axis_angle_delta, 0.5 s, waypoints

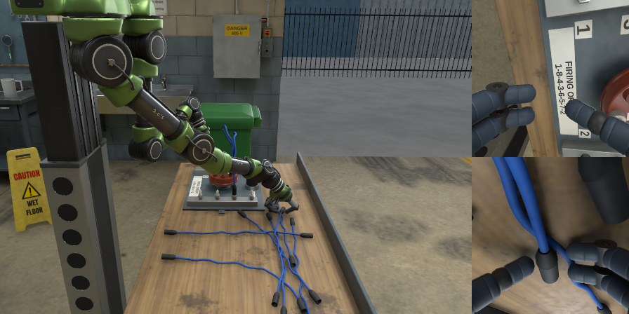R 608 185 4, 13 35 -93, -94 35 0, 28, tips 0 -23 130, 12 22 129, -12 23 131. L 228 466 145, -19 -3 -98, 96 -21 -18, 26, tips 0 22 129, 12 -21 131, -12 -21 131. Base. Camera 404 -1102 750, 1 93 -36, 100 0 1

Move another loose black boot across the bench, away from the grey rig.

right position: 0.1 -0.1 0.2; gripper: 1.1; thumb: 0.0 1.0 0.0; index: 0.0 -0.7 0.1; middle: 0.0 -1.0 0.0
left position: 0.0 0.0 0.0; rotation: 0.15 -0.99 -0.03 0.1; gripper: 2.6; thumb: 0.0 0.0 0.0; index: 0.0 0.0 -0.1; middle: 0.0 0.0 0.0
base: 0.0 0.0 0.0
